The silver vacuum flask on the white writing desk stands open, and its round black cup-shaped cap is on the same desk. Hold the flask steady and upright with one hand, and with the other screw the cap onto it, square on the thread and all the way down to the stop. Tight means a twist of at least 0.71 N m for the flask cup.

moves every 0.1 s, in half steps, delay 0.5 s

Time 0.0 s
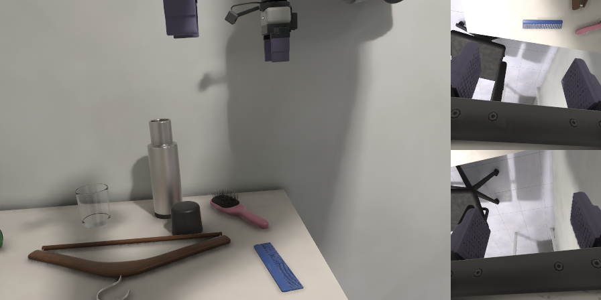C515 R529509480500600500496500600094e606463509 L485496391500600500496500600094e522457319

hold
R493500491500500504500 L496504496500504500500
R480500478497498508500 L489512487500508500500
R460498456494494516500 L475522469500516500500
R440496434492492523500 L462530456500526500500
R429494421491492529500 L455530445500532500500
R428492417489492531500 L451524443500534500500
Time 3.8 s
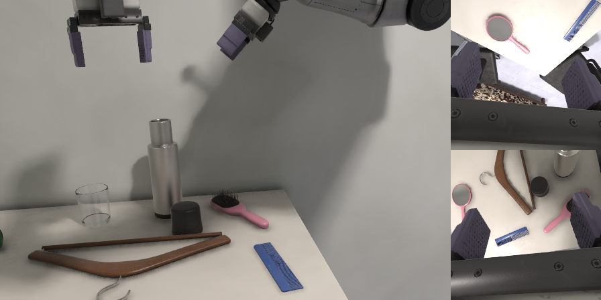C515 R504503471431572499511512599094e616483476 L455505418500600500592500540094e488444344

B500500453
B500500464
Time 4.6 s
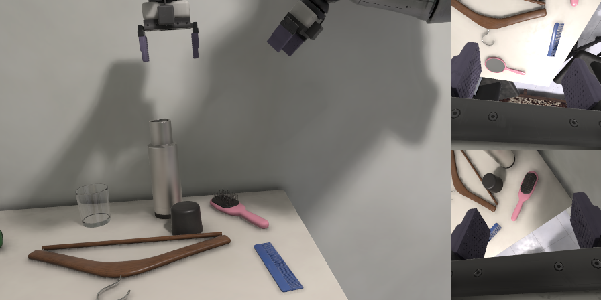C515 R534503497434572521542512590094e642483466 L471505462500600500600500508094e478444382

hold
R500502500 L500502500
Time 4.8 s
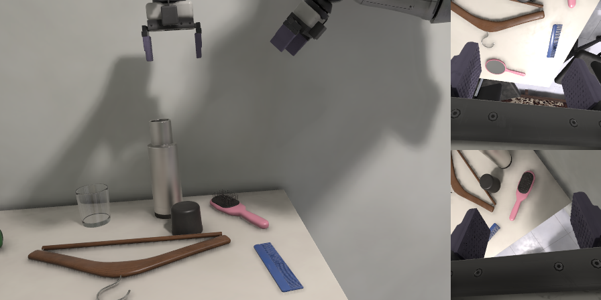C515 R535503497434572521543512590094e643483465 L472505463500600500600500508094e478444383

R500508500e500508500 L500508500e500508500
R500518500e500518500 L500518500e500518500
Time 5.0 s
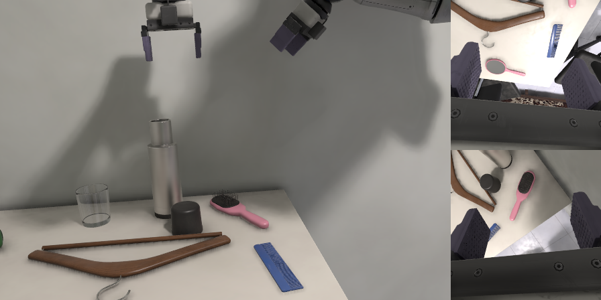C515 R535503497434572521542512590094e643483465 L472505463500600500600500508094e478444383

R500526500e500528500 L500528500e500528500
R500534500e500536500 L500534500e500534500
R500540500e500542500 L500540500e500540500
R500548500e500544500 L500546500e502544500
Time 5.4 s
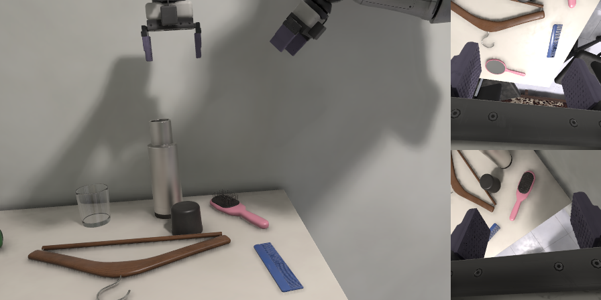C515 R535503497434572521543512590094e643483465 L471505463500600500600500508094e478445383

R500554500e502544498 L500554500e504548502
R500552500e502544498 L500552500e504546502
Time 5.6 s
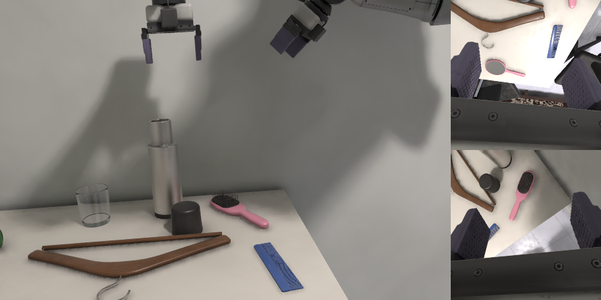C515 R535505497435573521543512590094e643486465 L471507463500600500600500508094e478448383

R500546498e500542498 L500546500e500544500
R500542500e500542500 L500540500e500542500
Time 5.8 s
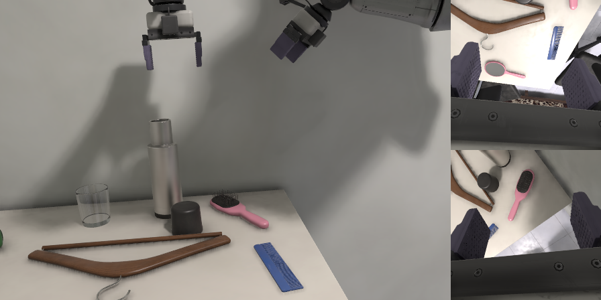C515 R535509497434572521543512590094e643490465 L472511463500600500600500508094e478452383

R500538500e500542500 L500538500e498540500
R500540500e500542500 L500540500e500542500
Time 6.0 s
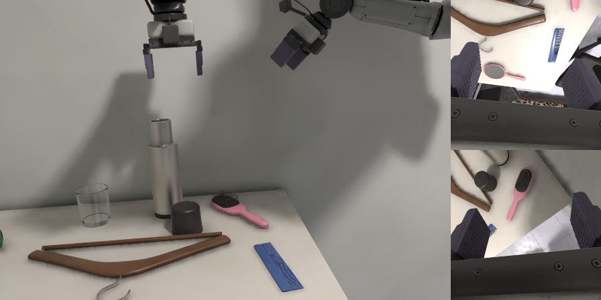C515 R535515497434572521543512590094e643495465 L471517463500600500600500508094e479457383

R500542500e500542500 L500542500e500542500
R500542500e500542500 L500542500e500542500
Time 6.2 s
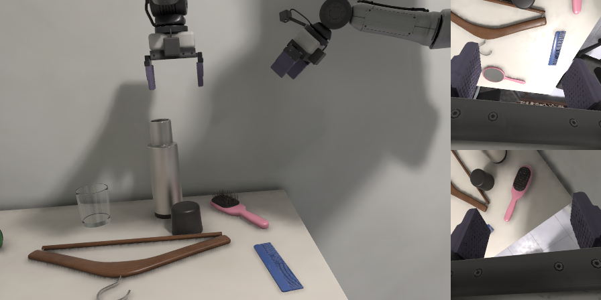C515 R535520497434572521542512590094e643500465 L472522463500600500600500508094e479461383

R500540500e500542502 L500540500e498540500
R500542500e500542500 L500542500e500542500
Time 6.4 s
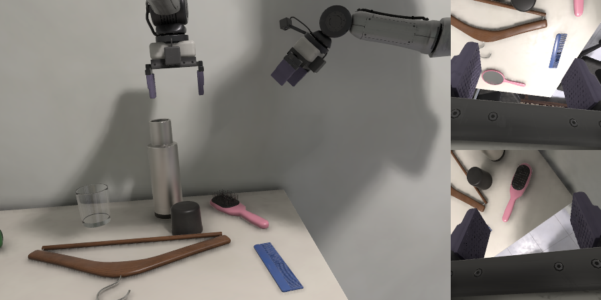C515 R535525497434572521543512590094e643504465 L472526463500600500600500508094e479466383

R500542500e500542500 L500542500e500542500
R502540500e500542500 L500542500e500542500
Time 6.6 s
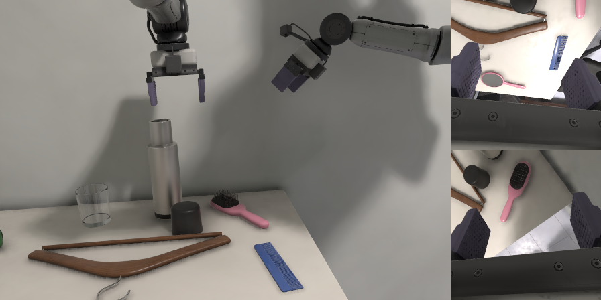C515 R535529497434572521543512590094e643508465 L471531463500600500600500508094e479470383

R500542500e500542500 L500542500e500544500
R500542502e500542500 L500542500e500542500
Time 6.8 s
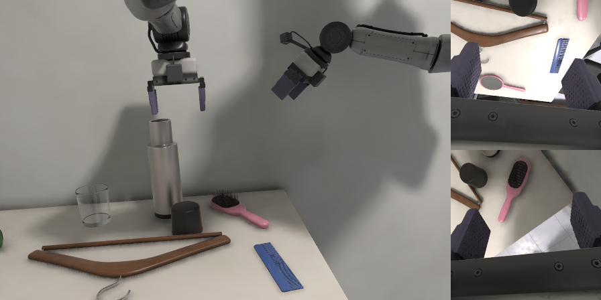C515 R535533497434572521543512590094e643513465 L472535463500600500600500508094e479475383

R500542500e500542500 L500540500e500542500
R500542500e500542500 L500542500e500542500
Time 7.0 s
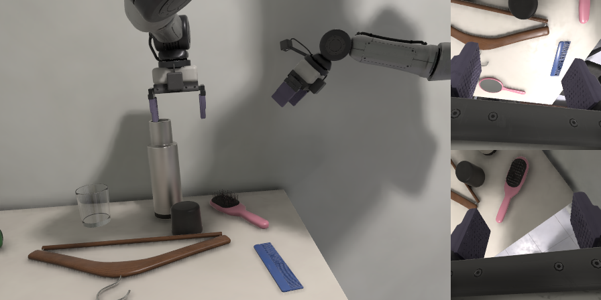C515 R535538497434572521543512590094e643517465 L472540463500600500600500508094e479479383

R500542500e500542500 L500542500e500542500
R500542500e500542500 L500544500e500542500
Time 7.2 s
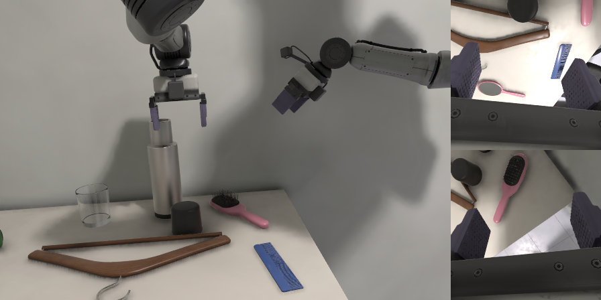C515 R535542497434572521543512590094e643522465 L472544463500600500600500508094e479484383

R500540500e500542500 L500540500e500542500
R500540500e500542500 L500540500e500542500
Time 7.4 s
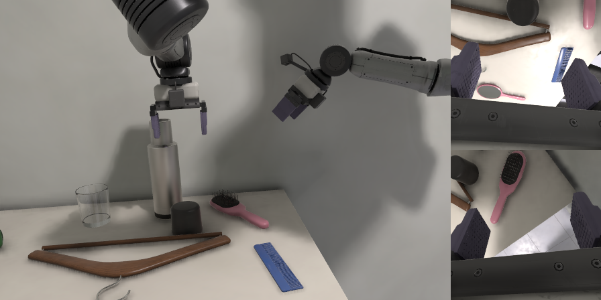C515 R535547497434572521543512590094e643526465 L472549463500600500600500508094e479488383

R500540500e500542500 L500540500e500542500
R500542500e500542500 L500542500e500542500
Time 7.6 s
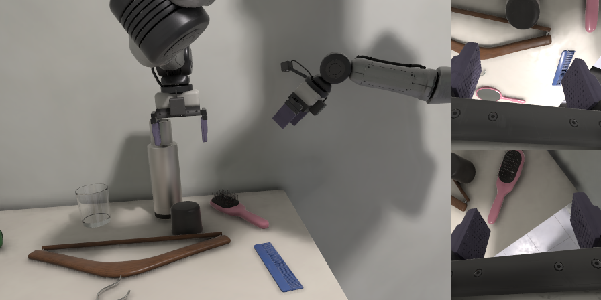C515 R535551497434572521543512590094e643531465 L472553463500600500600500508094e479492383

R500544500e500542500 L500544500e500542500
R500542500e500542500 L500542500e500542500
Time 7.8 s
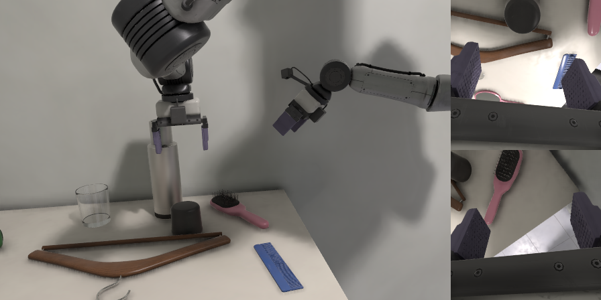C515 R535555497435572521543512590094e643535465 L471557463500600500600500508094e479497383

R500542500e500542500 L500540500e500542500
R500540500e500542500 L500540500e498540500
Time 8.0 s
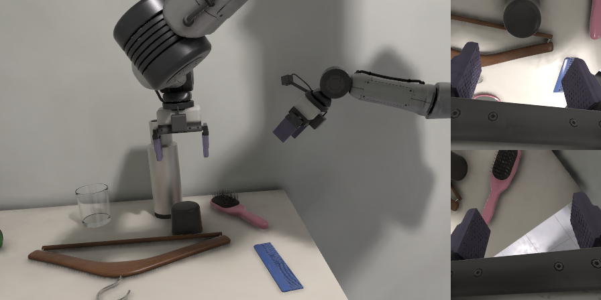C515 R535560497434572521543512590094e643539465 L472562463500600500600500508094e479501383

R500540500e500542502 L500540500e498542500
R500536500e500542502 L500536500e498540500
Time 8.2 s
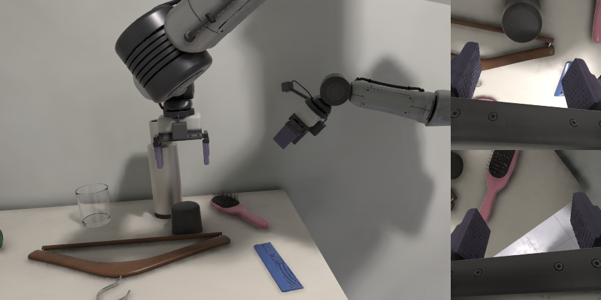C515 R535564497434572521543512590094e643544465 L472566463500600500600500508094e479506383

R500530500e498542502 L500530500e496538498
R500520500e498530502 L500522500e496526500
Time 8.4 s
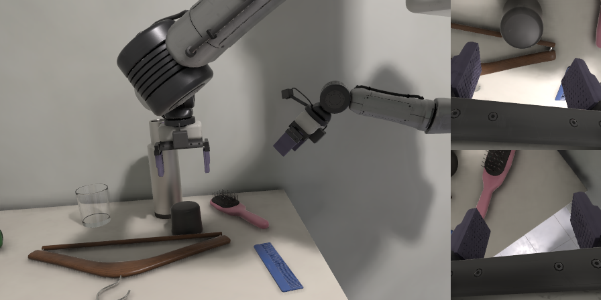C515 R535569497434572521543512590094e643548465 L472570463500600500600500508094e479510383

R498512500e500516502 L500512500e500514500
Re500504500
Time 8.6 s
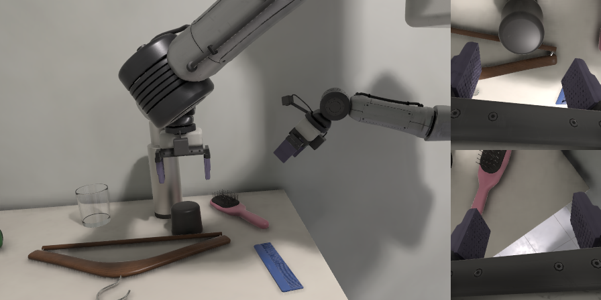C515 R535573497434572521543512590094e643553465 L472575463500600500600500508094e479514383

hold
hold
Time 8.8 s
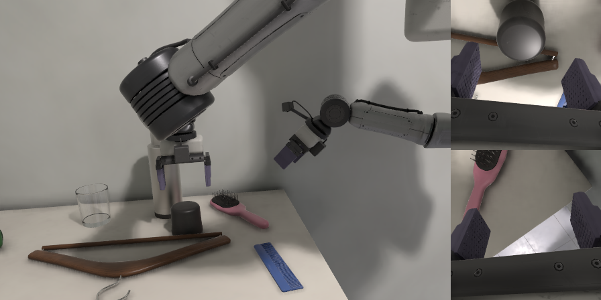C515 R535577497435573521543512590094e643557465 L472579463500600500600500508094e478518383

L496518496
L493534493
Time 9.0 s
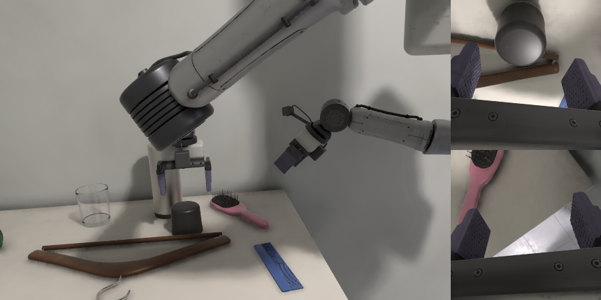C515 R535578497434572521543512590094e643559466 L472580463500600500600500508094e478520383

L495554493
L497564494
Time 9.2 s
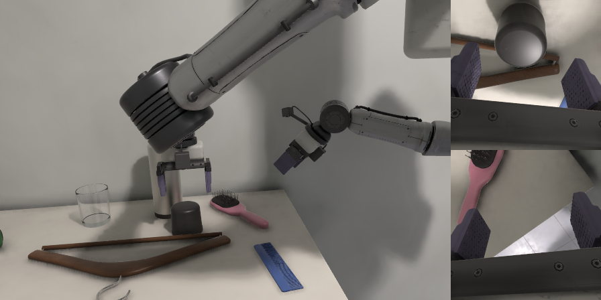C515 R534579497434572521543512590094e642559466 L472580463500600500600500508094e478520383

L498568496
L498562500
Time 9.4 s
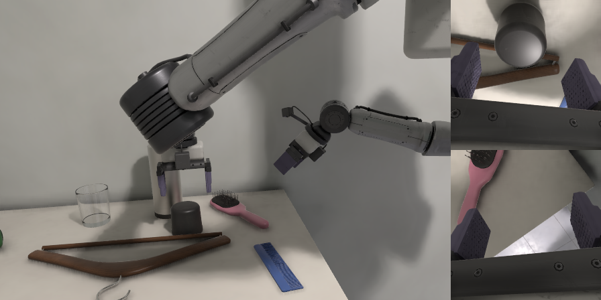C515 R535579497434572521543512590094e642559465 L472581463500600500600500508094e478521383

L500546500
L502530500
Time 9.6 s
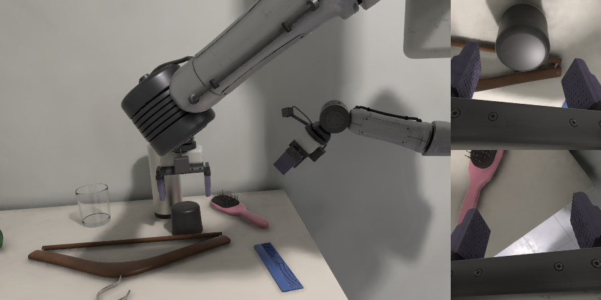C515 R535579497434572521543512590094e642559465 L471585462500600500600500508094e480522383

L500514500
hold
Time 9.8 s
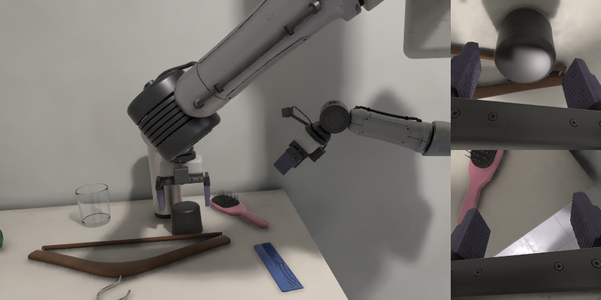C515 R535579497435572521543512590094e642559465 L470592461500600500600500508094e482525384

hold
L500500500500500500465
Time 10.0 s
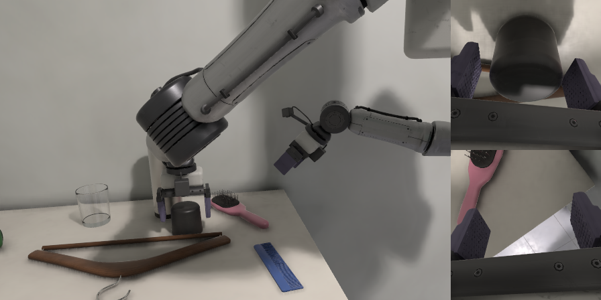C515 R535579497435573521543512590094e642559465 L470599461500600500600500508094e484527385

hold
hold
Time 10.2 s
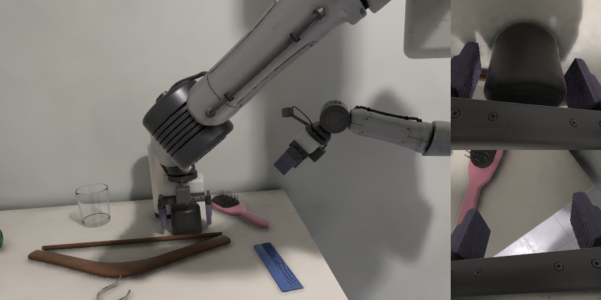C515 R535579497435572521543512590094e642559465 L470601461500600500600500508094e485527386

hold
hold
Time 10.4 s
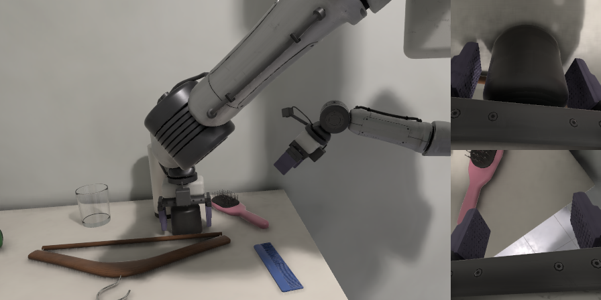C515 R535579497434572521543512590094e642559465 L470601461500600500600500508094e485527386

hold
hold
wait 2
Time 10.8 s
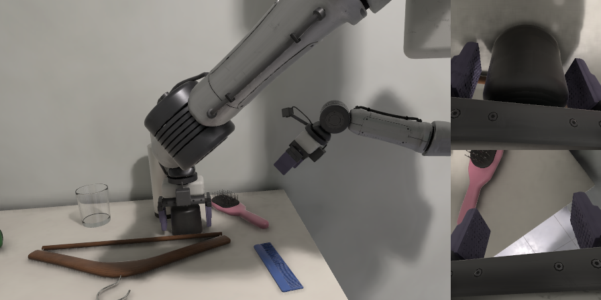C515 R535579497434572521543512590094e642559465 L470601461500600500600500508093e485527386

hold
L500480500
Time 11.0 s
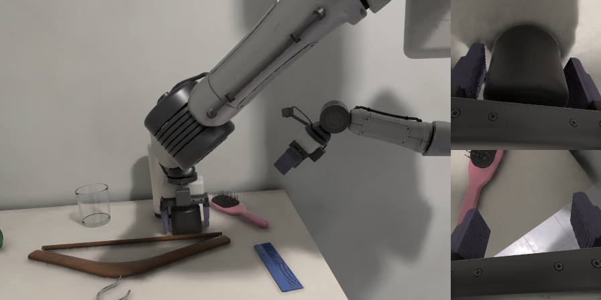C515 R535579497434572521543512590094e642559465 L470601461500600500600500508075e485527386

L500458500500498500500
R500500500 L498428502500494500500
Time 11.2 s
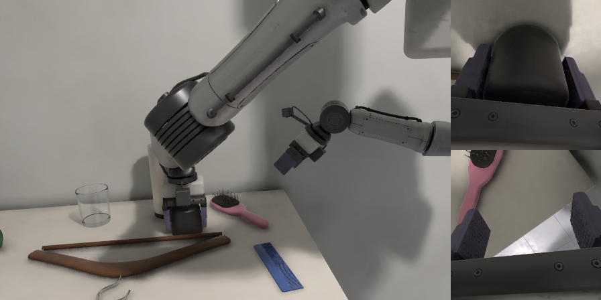C515 R535579497434572521543512590094e642559465 L470601461500600500600500508072e485527386

R498500500 L496406502500490500500e466466481
R484496496503498506500 L496394504500482500500e465462485
R466490495505496513500 L495396506500472500500e473466491
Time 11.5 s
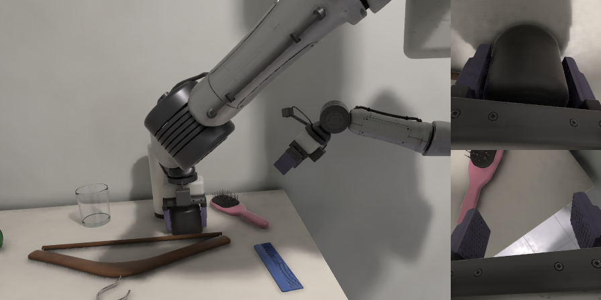C515 R535579497434572521543512590094e642559465 L470601461500600500600500508072e484527385

R443484488510494521500 L497406506500466498500e480472498
R425478485513492527500 L497414508500464498500e484474502
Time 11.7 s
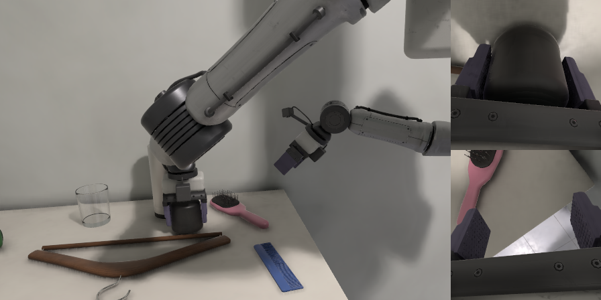C515 R535579497434572521543512590094e643559465 L470596461500600500600500509072e482525383

R416474480515490532500 L495422506498462500500
R414472479515490532500 L495422508500462500500
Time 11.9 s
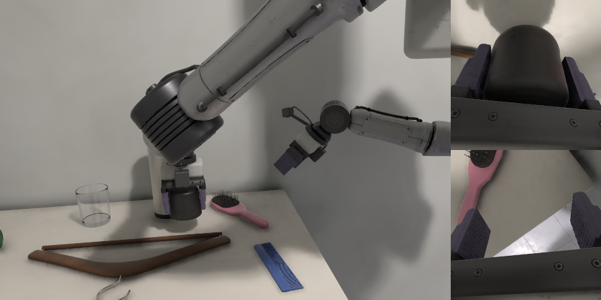C515 R534579497434572521542512590094e642559465 L470585461499600500599500513072e478521382

R414472477515490532500 L495422508500462500500
R416472480515490532500 L495422508500462500500
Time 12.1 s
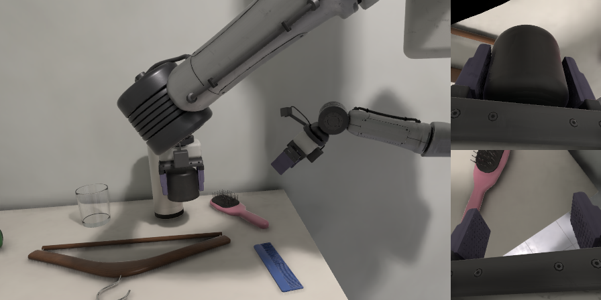C515 R530577496430568522540512591094e639560464 L470574462500600500597500524072e476518381

R414472479515488534500 L497422508500462500500
R415474482515488534500 L497422508500464500500
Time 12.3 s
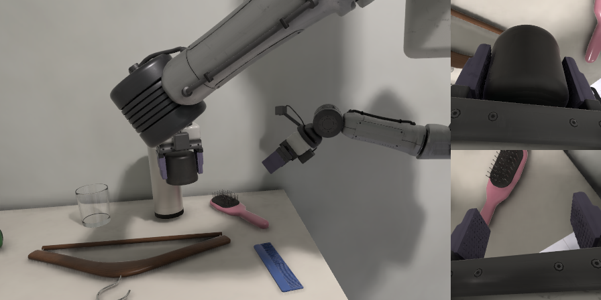C515 R521575494422559523536511593094e634561463 L470565463500600500593500537072e474515381

R415476484515490532500 L497430506500468500500e489466513
R415476486513490531500 L495440506500472500500e481454508
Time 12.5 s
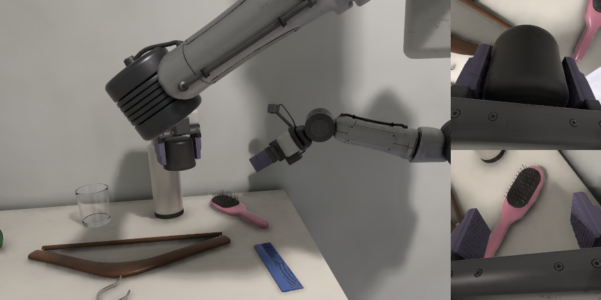C515 R512572492415548523531510594094e629561462 L469557464500600500587500550072e473513382

R421480488513490529500 L496456504500478500500e483458504
R432484493512492525500 L498472504500486500500e488468503
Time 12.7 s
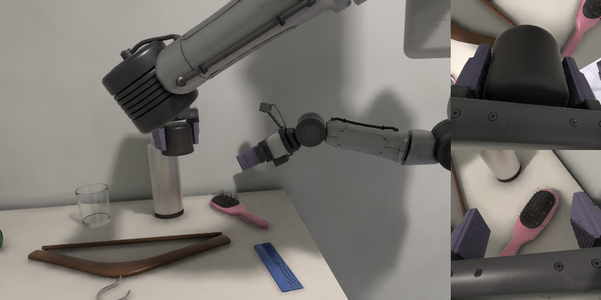C515 R503569490410537522526509596094e623561462 L469549464500600500579500561072e473511383

R454488495508494517500 L502488500
R472496497505496511500
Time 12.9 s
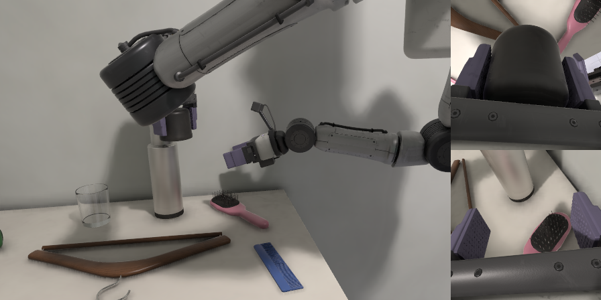C515 R494567488405524519521506598094e617560463 L468541465500600500570500571072e471508385

R488498499 L502502500500500498500
hold
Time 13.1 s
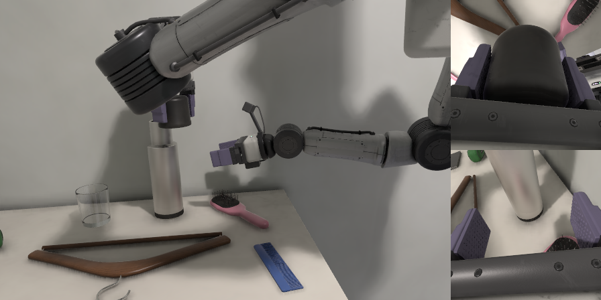C515 R485564486402512517517504598094e609559465 L468535465499600500563500578072e470503385

L500500500
hold
